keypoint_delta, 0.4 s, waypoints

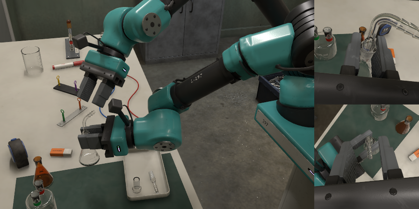R -144 433 634, -38 67 -63, -86 -1 51, 34. L -162 530 605, -99 14 3, 3 0 100, 19. Camera 691, 1 58 82, 100 -2 0

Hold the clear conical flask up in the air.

R495510489500500500500500500 L500499500500500482501500520
